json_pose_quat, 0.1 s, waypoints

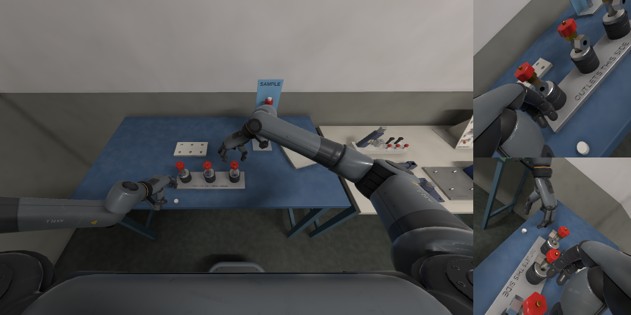R 529 12 175, -4 -1 -100, 3 100 -1, 55, tips 17 11 124, 27 82 125, 6 82 125, -13 40 66. L 419 287 76, 1 1 -100, -97 23 0, 54, tips 17 -11 124, 27 -82 125, 6 -82 125, -13 -40 66. Base. Head 0 52. Camera 125 1 696, 62 0 -79, 0 -100 0
{"right": {"position": [0.529, 0.012, 0.175], "rotation": [0.019, -0.013, -1.000, 0.004], "gripper": 0.055, "thumb": [0.017, 0.011, 0.124], "index": [0.027, 0.082, 0.125], "middle": [0.006, 0.082, 0.125], "ring": [-0.013, 0.040, 0.066]}, "left": {"position": [0.419, 0.287, 0.076], "rotation": [0.007, -0.622, 0.783, 0.004], "gripper": 0.054, "thumb": [0.017, -0.011, 0.124], "index": [0.027, -0.082, 0.125], "middle": [0.006, -0.082, 0.125], "ring": [-0.013, -0.040, 0.066]}, "base": [0.000, 0.000, 0.000], "head": [0.000, 0.907]}

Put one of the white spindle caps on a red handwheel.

{"right": {"thumb": [0.016, 0.011, 0.124]}, "left": {"position": [0.416, 0.284, 0.066], "rotation": [0.004, -0.618, 0.786, 0.000], "gripper": 0.055, "thumb": [0.017, -0.012, 0.124], "ring": [-0.013, -0.041, 0.066]}, "base": [0.000, 0.000, -0.001], "head": [-0.007, 0.907]}
